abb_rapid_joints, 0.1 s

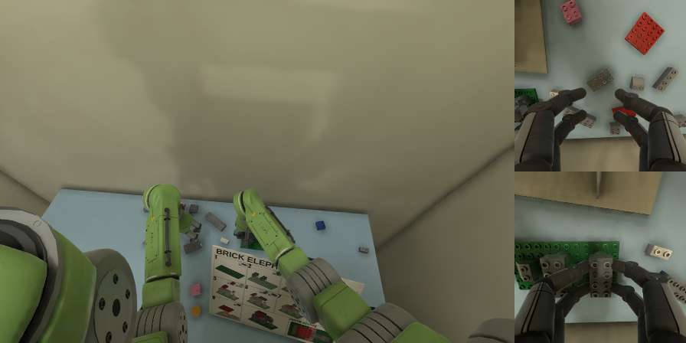R joints -40 15 18 45 153 93 98, 425 99 45, 0 1 -100, -8 100 1, 25, tips 18 -19 145, 18 22 145, -18 21 145, -18 -20 145. L joints 23 -37 58 71 38 -114 -76, 355 314 127, 0 0 -100, 1 100 0, 39, tips 18 28 147, 18 -28 146, -18 -27 147, -18 28 146. Torso joints 833. Base. Camera 100 13 930, 57 10 -81, 17 -99 0
T_ROB_R: MoveAbsJ [-40.4,14.7,17.9,45.3,152.7,92.9,97.9], vmax, fine, tool0;
T_ROB_R: g_MoveTo 24.7;
T_ROB_R: Set_thumb [18.4,-19.0,145.2];
T_ROB_R: Set_index [18.4,21.7,145.3];
T_ROB_R: Set_middle [-18.4,20.8,145.2];
T_ROB_R: Set_ring [-18.4,-19.9,145.2];
T_ROB_L: MoveAbsJ [23.1,-36.6,57.7,71.4,37.5,-113.5,-76.2], vmax, fine, tool0;
T_ROB_L: g_MoveTo 39.3;
T_ROB_L: Set_thumb [18.3,27.7,146.8];
T_ROB_L: Set_index [18.4,-27.7,146.3];
T_ROB_L: Set_middle [-18.4,-27.5,146.7];
T_ROB_L: Set_ring [-18.4,27.9,146.2];
Set_torso [833.1];
Set_base [0.0,0.0,0.0];

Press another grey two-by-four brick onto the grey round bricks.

T_ROB_R: MoveAbsJ [-40.3,16.1,15.6,43.3,154.0,90.0,98.9], vmax, fine, tool0;
T_ROB_R: g_MoveTo 10.2;
T_ROB_R: Set_thumb [18.4,6.6,132.6];
T_ROB_R: Set_index [18.4,-14.9,126.3];
T_ROB_R: Set_middle [-18.4,-15.2,126.2];
T_ROB_R: Set_ring [-18.4,16.4,126.4];
T_ROB_L: MoveAbsJ [23.1,-36.2,57.8,71.1,37.7,-113.8,-76.0], vmax, fine, tool0;
T_ROB_L: g_MoveTo 39.4;
T_ROB_L: Set_thumb [18.3,28.0,147.0];
T_ROB_L: Set_index [18.4,-27.3,146.3];
T_ROB_L: Set_middle [-18.4,-26.6,146.0];
T_ROB_L: Set_ring [-18.4,28.0,146.2];
Set_torso [831.8];
